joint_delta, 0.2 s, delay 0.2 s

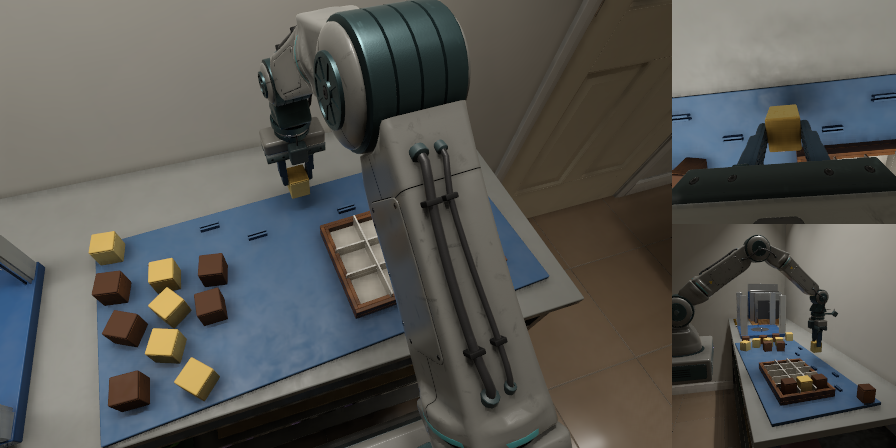R joints -3 47 2 82 -2 51 4, 658 40 106, 0 0 -100, 3 -100 0, 40. Torso joints 536. Base. Camera 130 134 696, 54 -18 -82, -31 -95 1

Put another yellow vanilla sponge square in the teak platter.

R568424500584502491432497 B500500500
